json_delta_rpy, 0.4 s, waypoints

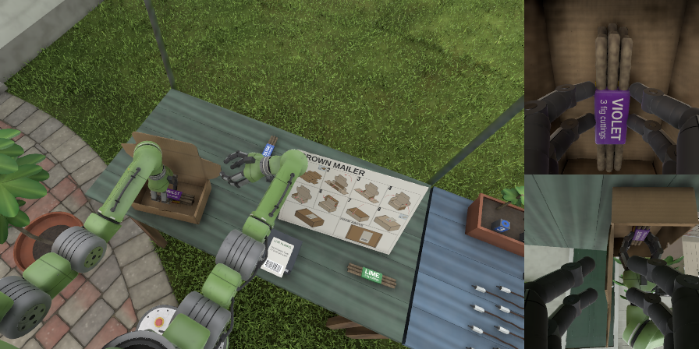R 646 -142 190, 3 83 -56, -100 0 -4, 31, tips 18 -23 147, 18 23 147, -18 23 146, -18 -23 147. L 572 83 51, -1 0 -100, 100 0 -1, 32, tips 18 24 146, 18 -23 146, -18 -23 146, -18 24 146. Base. Camera 175 -336 1079, 48 8 -88, 22 -97 3

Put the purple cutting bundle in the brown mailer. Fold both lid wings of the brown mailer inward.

{"right": {"position": {"x": 7.8, "y": 9.9, "z": -4.3}, "rotation": {"roll": -0.6, "pitch": -0.3, "yaw": -0.4}, "thumb": {"thumb_x": 0.0, "thumb_y": 0.2, "thumb_z": 0.3}, "index": {"index_x": 0.0, "index_y": -0.4, "index_z": 0.4}, "middle": {"middle_x": 0.0, "middle_y": 1.0, "middle_z": 0.1}, "ring": {"ring_x": 0.0, "ring_y": 0.4, "ring_z": 0.4}}, "left": {"position": {"x": -0.9, "y": 1.9, "z": -6.6}, "rotation": {"roll": -0.2, "pitch": -0.3, "yaw": 0.2}, "grip": 0.29, "thumb": {"thumb_x": 0.0, "thumb_y": 2.1, "thumb_z": -0.3}, "index": {"index_x": 0.0, "index_y": -3.1, "index_z": 0.1}, "middle": {"middle_x": 0.0, "middle_y": -2.2, "middle_z": 0.0}, "ring": {"ring_x": 0.0, "ring_y": 2.8, "ring_z": -0.1}}, "base": {"forward": 0.0, "left": 0.1, "turn_left": 0.0}}
